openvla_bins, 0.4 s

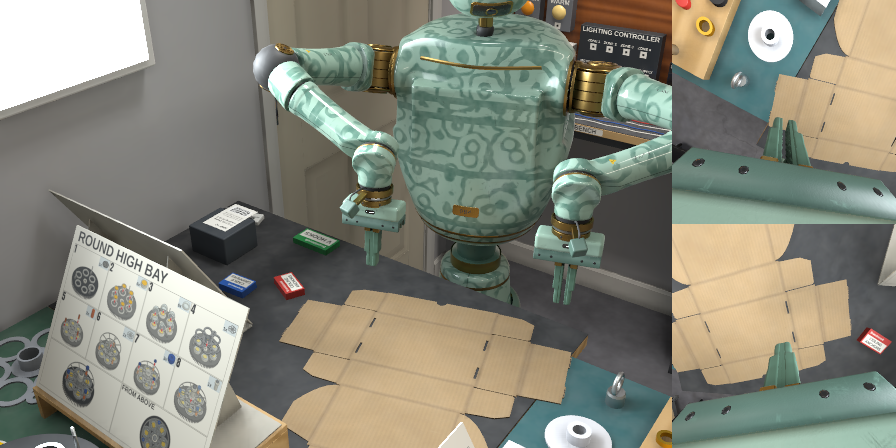R 71 66 1499, -1 91 41, -93 -16 34, 0. L 402 127 1376, 0 92 39, -93 -14 34, 7. Base. Camera 1000, -4 -86 -50

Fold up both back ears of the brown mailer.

75 178 129 118 126 132 0 101 195 117 115 126 133 0 128 128 128
